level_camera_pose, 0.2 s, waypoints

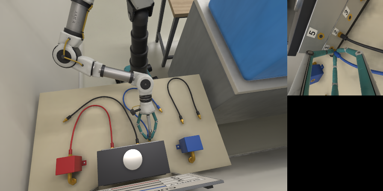R 66 800 115, 12 65 -75, -10 76 64, 13, tips 0 -12 199, 13 6 199, -12 6 199. Base. Camera 1716, 4 91 40, 100 -5 0
R516700279512565425490576564013t500500500i500500500m500500500 B500500500

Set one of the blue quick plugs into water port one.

R517700276512565425491576564000t500502500i491497497m509497497
